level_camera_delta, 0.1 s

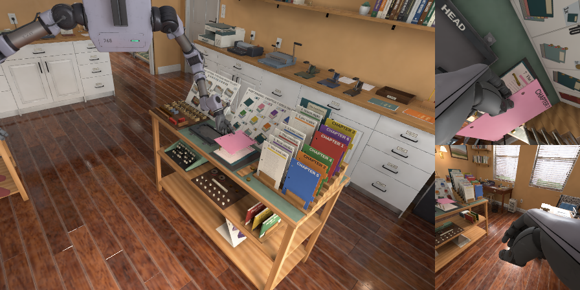R -750 558 788, 40 85 35, 81 -15 -56, 14, tips 15 33 125, 22 62 125, 5 61 125, -11 40 66, -27 38 60. L 160 781 1276, 66 20 -72, 13 -98 -14, 0, tips 15 -43 124, 21 -53 125, 5 -53 124, -12 -43 56, -28 -40 50. Base. Camera 867, 5 56 82, 100 -8 0

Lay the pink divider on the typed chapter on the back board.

R492501499500501501500t500500499i500500500r500500500l500500500 L501501501500500500501t506466481i498520490m500516490r500500500l500500500
